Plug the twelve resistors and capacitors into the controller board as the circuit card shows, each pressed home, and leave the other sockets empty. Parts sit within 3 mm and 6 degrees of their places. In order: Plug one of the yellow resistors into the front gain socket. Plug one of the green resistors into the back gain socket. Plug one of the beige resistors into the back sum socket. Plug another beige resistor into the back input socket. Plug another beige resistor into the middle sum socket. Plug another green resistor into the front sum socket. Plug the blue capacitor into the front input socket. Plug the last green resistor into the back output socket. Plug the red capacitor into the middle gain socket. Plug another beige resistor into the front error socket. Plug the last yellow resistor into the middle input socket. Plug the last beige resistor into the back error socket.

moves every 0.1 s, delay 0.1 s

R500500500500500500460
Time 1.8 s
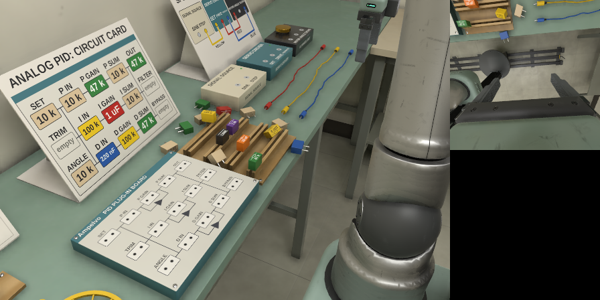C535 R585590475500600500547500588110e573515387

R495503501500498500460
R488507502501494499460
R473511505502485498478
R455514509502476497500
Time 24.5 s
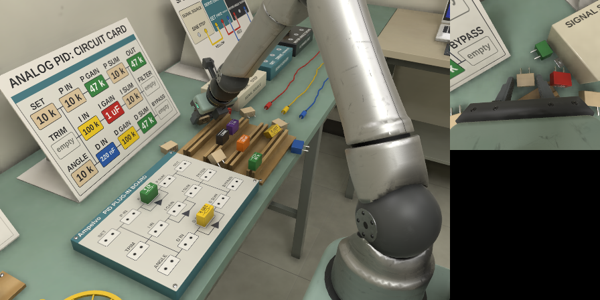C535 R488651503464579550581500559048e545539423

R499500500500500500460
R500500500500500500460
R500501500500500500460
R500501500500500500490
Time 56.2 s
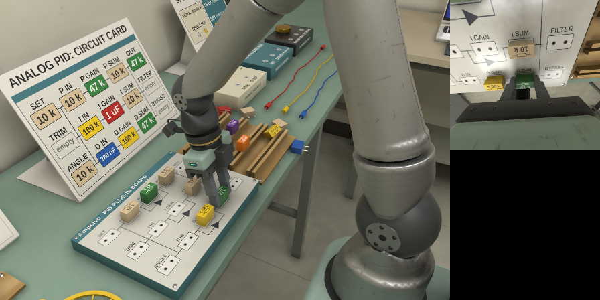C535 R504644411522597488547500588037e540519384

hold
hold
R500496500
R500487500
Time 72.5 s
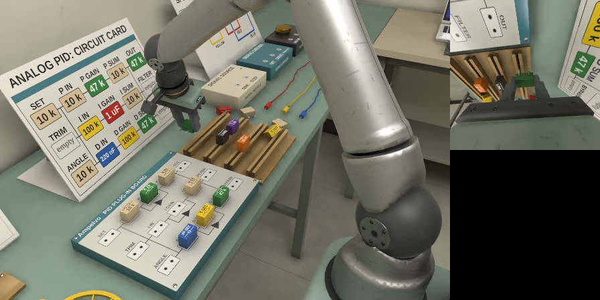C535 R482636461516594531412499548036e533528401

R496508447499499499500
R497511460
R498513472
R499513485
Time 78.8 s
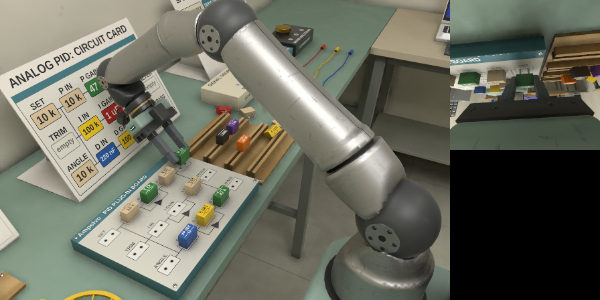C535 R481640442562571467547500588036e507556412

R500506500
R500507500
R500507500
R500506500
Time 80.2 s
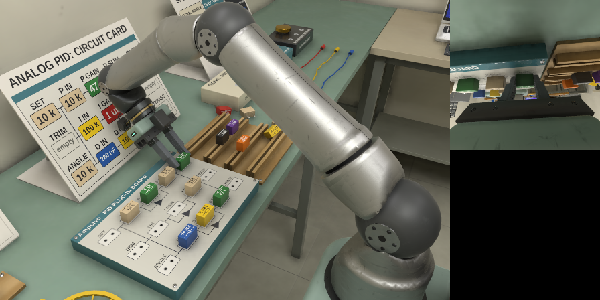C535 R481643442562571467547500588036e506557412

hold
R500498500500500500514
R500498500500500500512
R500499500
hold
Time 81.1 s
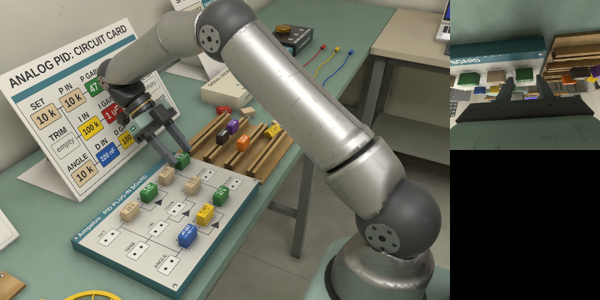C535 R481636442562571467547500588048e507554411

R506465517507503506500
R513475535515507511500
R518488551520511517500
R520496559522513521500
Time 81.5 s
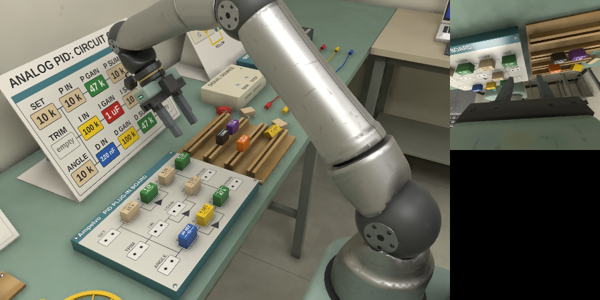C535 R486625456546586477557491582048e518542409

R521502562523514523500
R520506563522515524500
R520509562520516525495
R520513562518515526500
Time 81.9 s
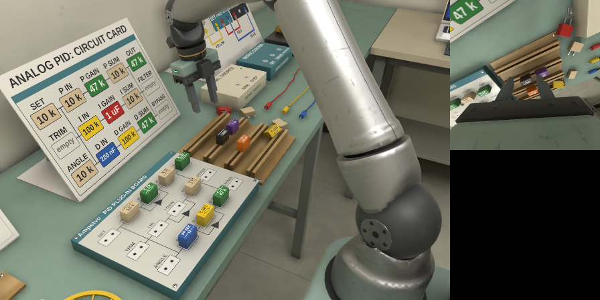C535 R495627484510599502577491563046e533534411

R520517560517515527500
R519521558515515527500
R516522547511512522500
R511522531507507515500
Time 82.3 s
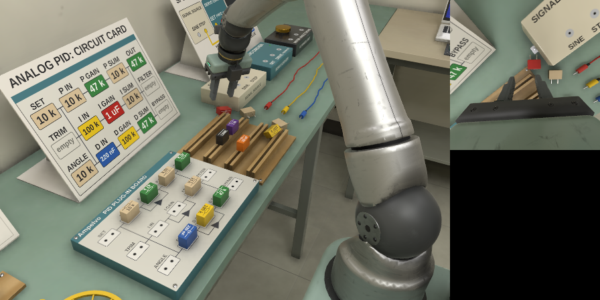C535 R504636508477594525589510544043e546536420

R504518515504503508500
R501513505502501503500
R499507500
hold
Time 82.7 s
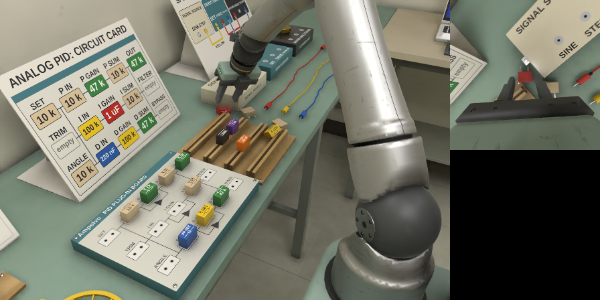C535 R506641512471591529589515542043e550538424

hold
hold
R500507499500499501500
R499514498499499502500
R498518498
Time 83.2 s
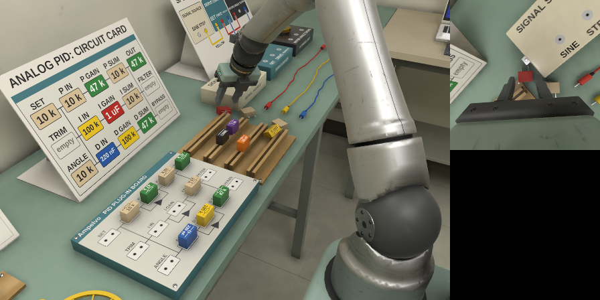C535 R505644512469591529589516543043e550540426

R498518498
R498512499
R499507499
R499503499
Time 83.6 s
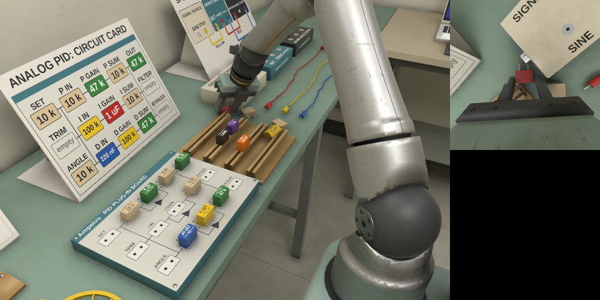C535 R505650511469591528589517543043e550542428

hold
hold
R500500500500499500460
R500500500500499500460
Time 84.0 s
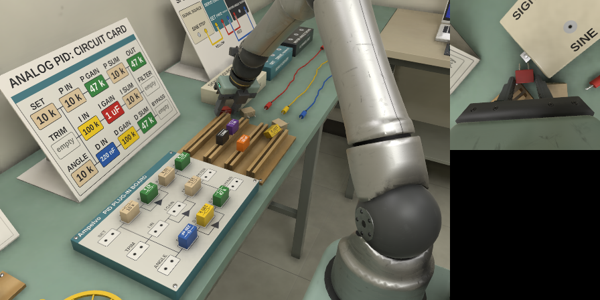C535 R504650511469591528588517543036e550542428

R500500500500500500464
hold
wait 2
R500491499
R499480495500499498500
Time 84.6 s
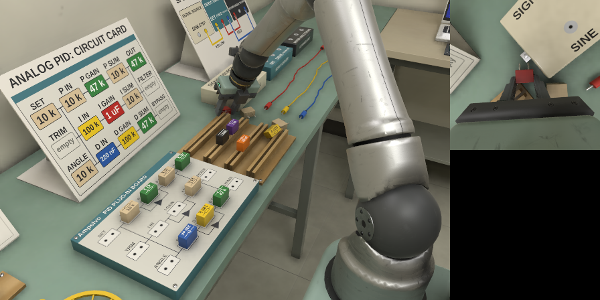C535 R504650511469591528588517543036e550541427

R496469481497497493500
R492463466494495487500
R490465453492493482500e478480464
R489471444489491478500e478485467
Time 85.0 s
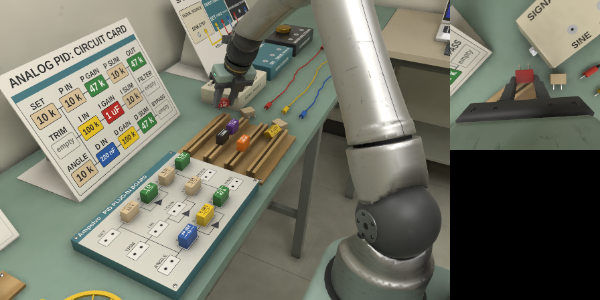C535 R502636500480596521587508548036e543532414

R489477440487491477500
R487481438487490477500
R487485437486490477500
R487488436484490477500
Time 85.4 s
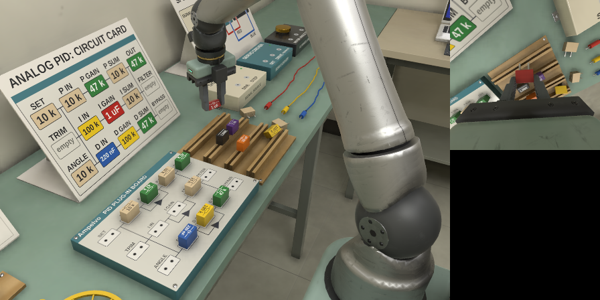C535 R496626474511599502579490561036e534529403

R487492435482490478500
R487494435481490478500
R487497435481491479500
R487500435480491480500
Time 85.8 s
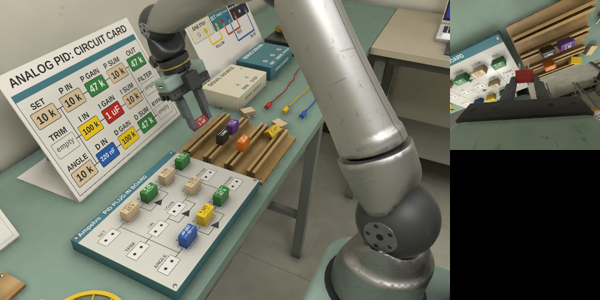C535 R490622445543588481564485576036e523533400

R487505434479492480500
R486509436479493481500
R488516442481494483500
R490522452484496486500
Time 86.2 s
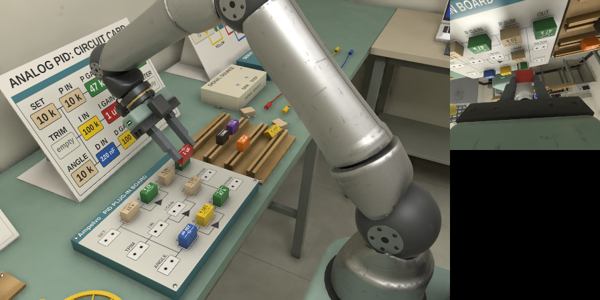C535 R484625417569563465551493586036e509543398

R494523470489498491500
R498520486495499496500
R500513495498500499500
R499507498
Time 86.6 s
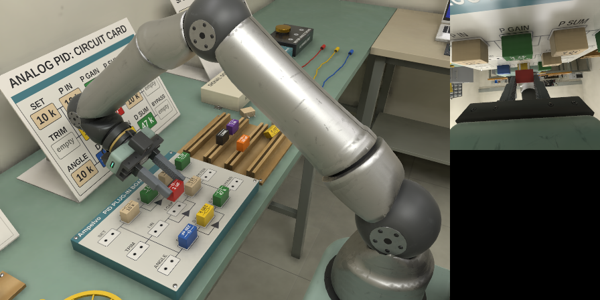C535 R482634406577550459547500588036e502551399

R500504500
R500503500
hold
hold
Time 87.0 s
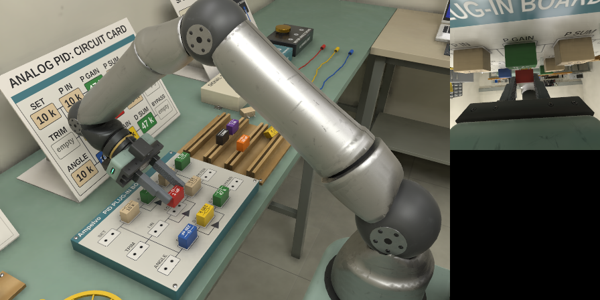C535 R481636405576550459547500588036e502552400

hold
R500501500
R501502500
R502503500
R501505500
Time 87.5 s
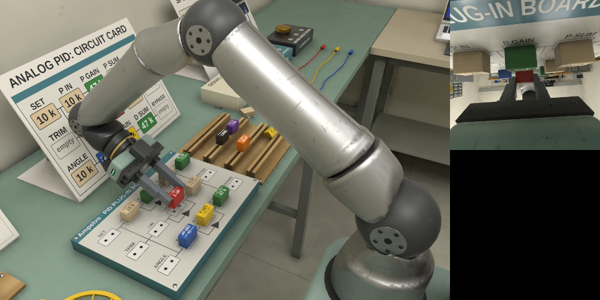C535 R482637405576550459547500588036e502552400

R500506500
R500506501
R500506500
R500507500
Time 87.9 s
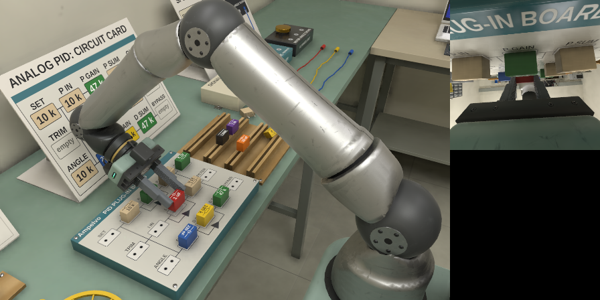C535 R482639405577550459547500588036e501553400

R500507500
R501508500
R501509500
R501509500
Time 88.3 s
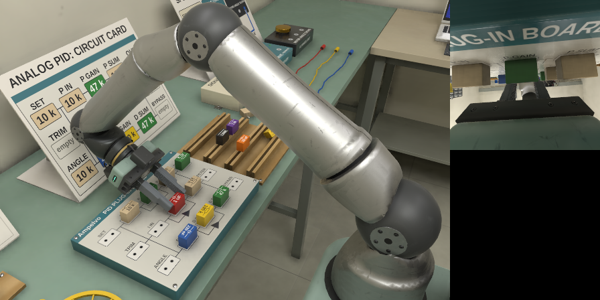C535 R482641405577549459547500588036e500554401

R501509500
hold
hold
R500504500
R500500500501500501500
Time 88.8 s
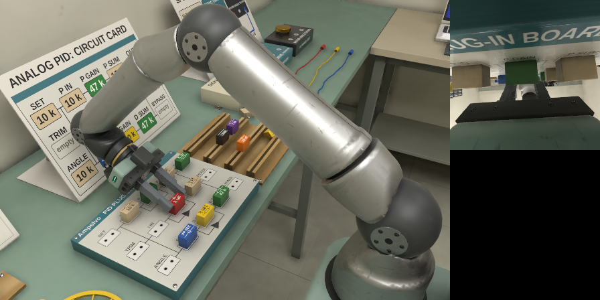C535 R482641405577549459547500588036e500555401

R500499500
hold
hold
R500499500500500500514
R500499500500500500512
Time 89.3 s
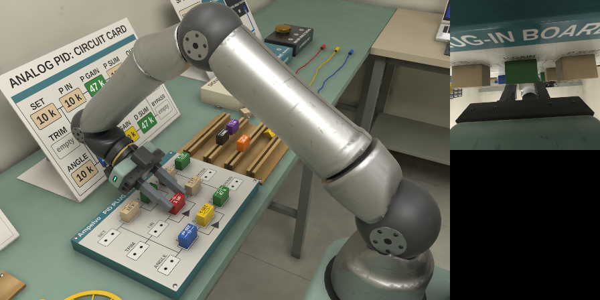C535 R482641405576550459547500588036e500554400

hold
hold
R500495500
R500487500
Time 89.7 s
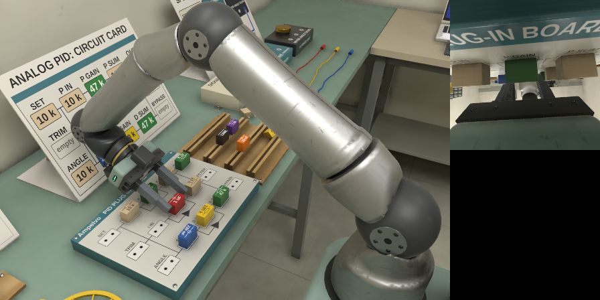C535 R482640405576550459547500588048e501553400

R502479503502501500500
R506474509506502499500
R513476520514505498500
R522483534524509498500
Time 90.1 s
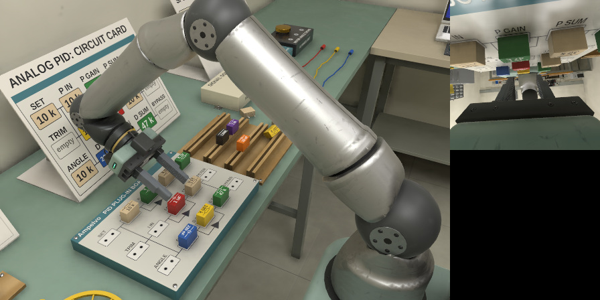C535 R484630408576552461549493587048e506546398

R529489545531513499500
R531493547533514499500
R532497548533515500500
R532500549533517501500
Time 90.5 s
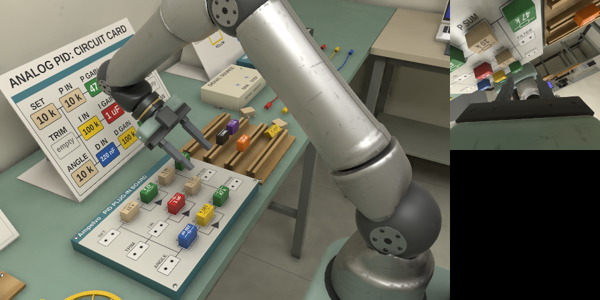C535 R497626428571566474564456563048e515536395

R532501549532518502500
R531503548531518504500
R531504548531519505500
R531505548531520506500
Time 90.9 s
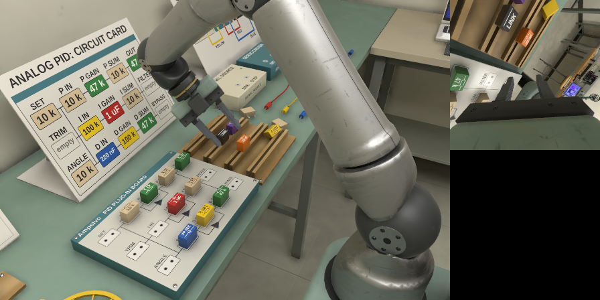C535 R511627449562577490578439515048e521532394

R531506548530520507500e513494504
R532507548529520509500
R531509549528521510500
R530511548527522512500
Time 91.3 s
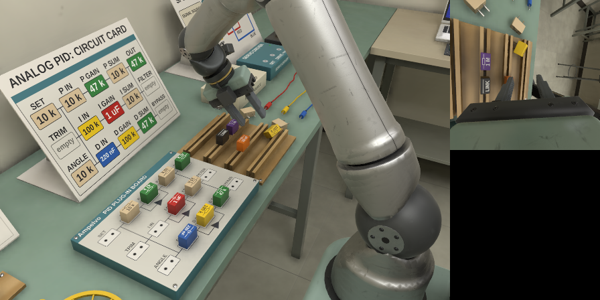C535 R526629470553584508580453463048e526530397

R530513548526521513500
R531516546525521513500
R525518538520517512500
R516518525513511508500
